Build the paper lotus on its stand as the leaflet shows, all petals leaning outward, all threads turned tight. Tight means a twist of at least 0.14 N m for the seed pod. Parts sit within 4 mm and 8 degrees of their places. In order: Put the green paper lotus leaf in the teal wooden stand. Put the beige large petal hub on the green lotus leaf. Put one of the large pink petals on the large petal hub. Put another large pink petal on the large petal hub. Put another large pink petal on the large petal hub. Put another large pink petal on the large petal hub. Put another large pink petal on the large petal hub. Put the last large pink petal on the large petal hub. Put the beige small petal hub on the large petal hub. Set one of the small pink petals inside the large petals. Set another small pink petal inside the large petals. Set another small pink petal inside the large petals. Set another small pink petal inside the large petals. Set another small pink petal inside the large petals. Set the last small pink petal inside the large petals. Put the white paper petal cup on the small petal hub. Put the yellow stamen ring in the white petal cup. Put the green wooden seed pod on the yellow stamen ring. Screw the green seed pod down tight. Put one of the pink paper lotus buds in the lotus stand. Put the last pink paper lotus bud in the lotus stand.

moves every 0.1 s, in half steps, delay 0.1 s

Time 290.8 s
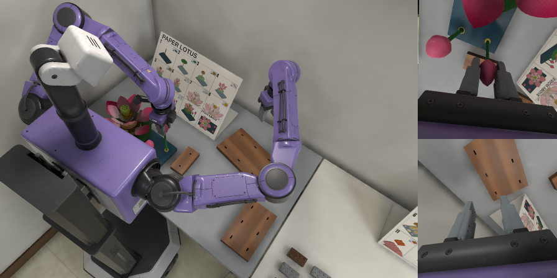C558 R567709403500600500408500460042e555670321 L474727396500600500544501590026e406648440

L500522500
L500526500
L498520500
hold
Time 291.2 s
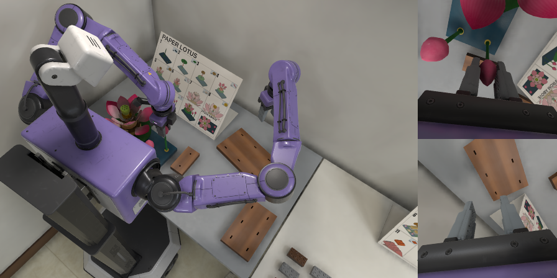C558 R567709403500600500408500460042e555670321 L474730396500600500544501590026e407649441

hold
hold
L500500500
hold
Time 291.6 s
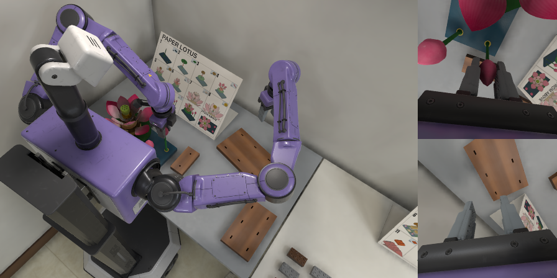C558 R567709403500600500408500460042e555670321 L474732396500600500544501590026e408649441

L500500500500502500515
hold
hold
hold
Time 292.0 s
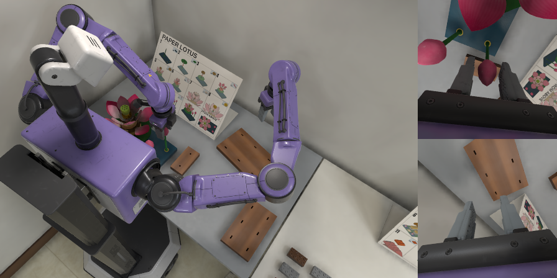C558 R567709403500600500408500460042e555670321 L474732396500600500544501590041e408650441

hold
hold
hold
hold
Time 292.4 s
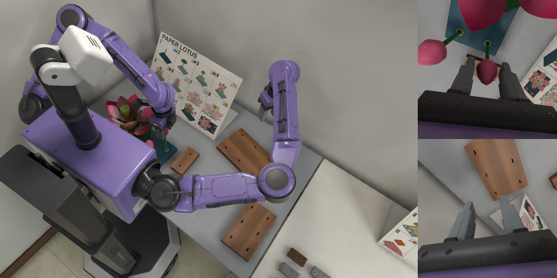C558 R567709403500600500408500460042e555670321 L474732396500600500545501590041e408650441

hold
hold
hold
hold
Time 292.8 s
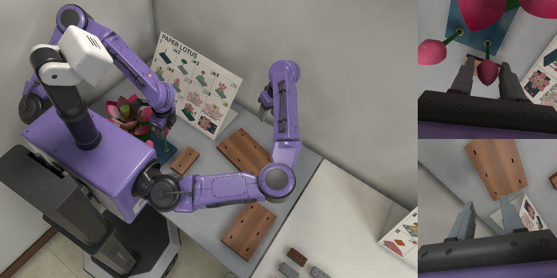C558 R567709403500600500408500460042e555670321 L474732396500600500545501590041e408650441

hold
L500474500
L500446500e484482495
L502420502500502500500e476474492
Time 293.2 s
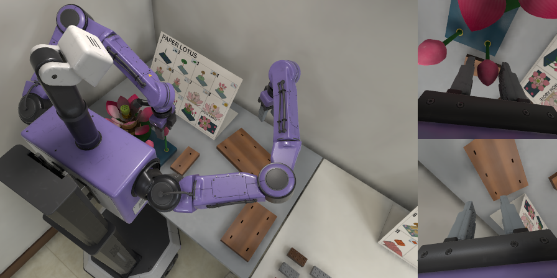C558 R567709403500600500408500460042e555670321 L474731396499600500545501590041e408649441

L500410502500508500500e474476492
L503410510500530500500e478486498
L505412516500556500500e481500509
L508414527500580500500e487514517
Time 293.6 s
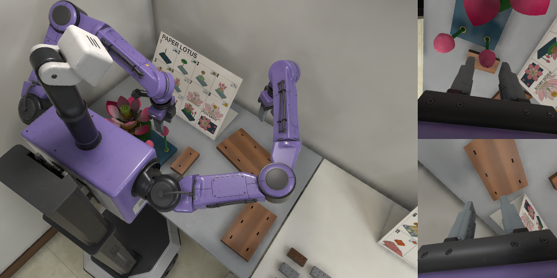C558 R567709403500600500408500460042e555670321 L474719397500600500548500588041e404646440

L510414531500598500500e493522520
L510414535500606500500e499524520
L512414535502610500500e503524516
L512416535502610500500e507524515
